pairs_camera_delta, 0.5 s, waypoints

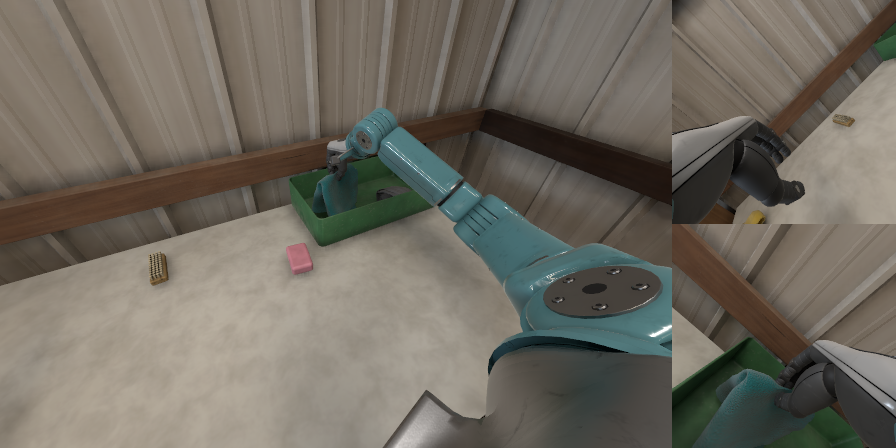R 0 -133 717, -10 63 77, -43 -72 54, 4, tips 9 41 123, 21 57 125, 5 62 126. L -492 174 280, -15 49 86, 35 84 -42, 39, tips 15 -20 124, 21 -74 125, 4 -74 125. Base. Head -42 40. Camera 506, 0 -77 -64

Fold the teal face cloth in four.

R: position x=+9 y=-37 z=-58 rotation rx=+1.8 ry=-2.8 rz=-1.3 grip=-4 thumb thumb_x=+8 thumb_y=+16 thumb_z=-6 index index_x=-1 index_y=-11 index_z=-5 middle middle_x=+0 middle_y=-7 middle_z=-3 | L: position x=+0 y=+0 z=+0 grip=-1 thumb thumb_x=+0 thumb_y=+0 thumb_z=+0 index index_x=+0 index_y=+0 index_z=+0 middle middle_x=+0 middle_y=+0 middle_z=+0 | base forward=+0 left=+0 turn_left=+0.0
